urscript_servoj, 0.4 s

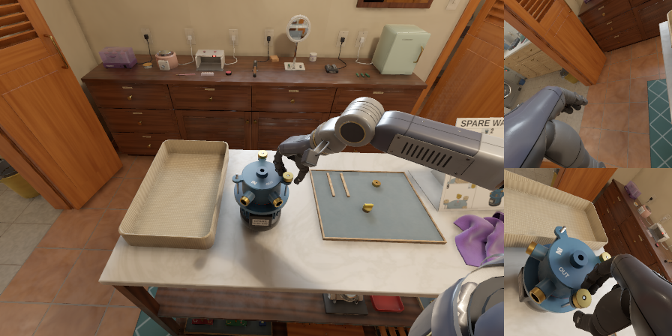R joints 63 94 -91 105 89 -52 9, 488 -192 205, 0 -1 -100, 83 56 0, 31, tips 15 23 125, 22 69 125, 7 70 126, -10 40 66, -21 39 60. L joints 95 86 -58 113 76 -91 32, 379 439 308, 0 0 -100, -94 -35 0, 96, tips 15 12 123, 21 -106 124, 4 -106 125, -13 -107 122, -28 -104 102. Torso joints 632. Base. Head -12 45. Camera 102 -9 641, 69 -15 -70, -21 -98 0
servoj([1.1037, 1.6487, -1.5870, 1.8249, 1.5518, -0.9012, 0.1563]) # right
rq_move(173) # right
set_thumb([0.015, 0.023, 0.125]) # right
set_index([0.022, 0.069, 0.125]) # right
set_middle([0.007, 0.070, 0.126]) # right
set_ring([-0.010, 0.040, 0.066]) # right
set_little([-0.021, 0.039, 0.060]) # right
servoj([1.6667, 1.4967, -1.0170, 1.9646, 1.3337, -1.5802, 0.5587]) # left
rq_move(0) # left
set_thumb([0.015, 0.012, 0.123]) # left
set_index([0.021, -0.106, 0.124]) # left
set_middle([0.004, -0.106, 0.125]) # left
set_ring([-0.013, -0.107, 0.122]) # left
set_little([-0.028, -0.104, 0.102]) # left
set_torso([0.632])
set_base([0.000, 0.000, 0.0000])
set_head([-0.2076, 0.7867])

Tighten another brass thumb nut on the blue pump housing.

servoj([0.9919, 1.5105, -1.4635, 1.4953, 1.9912, -1.2375, -0.8675]) # right
rq_move(170) # right
set_thumb([0.015, 0.024, 0.125]) # right
set_index([0.024, 0.070, 0.125]) # right
set_middle([0.007, 0.069, 0.126]) # right
set_ring([-0.010, 0.040, 0.065]) # right
servoj([1.6565, 1.5097, -1.0107, 1.9619, 1.3392, -1.5872, 0.5697]) # left
set_torso([0.629])
set_base([-0.001, 0.001, 0.0018])
